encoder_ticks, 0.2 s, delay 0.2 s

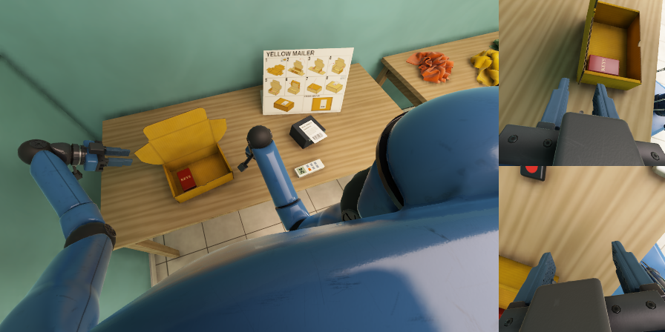R joints -1 -1 117 -8 -107 55, 443 -240 107, 14 -12 -98, -84 -54 -5, 78. L joints 17 36 67 50 -110 -90, 619 216 199, 2 -74 -67, -100 -4 2, 35. Torso joints 724. Base. Camera 90 -28 831, 43 -20 -88, -42 -91 0
2041,2034,3374,1962,827,2675,78,2245,2454,2812,2614,793,1029,35,724,0,0,2048

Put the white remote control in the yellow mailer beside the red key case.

2166,1980,3393,1824,853,2780,78,2245,2454,2811,2614,793,1029,35,724,0,0,2048
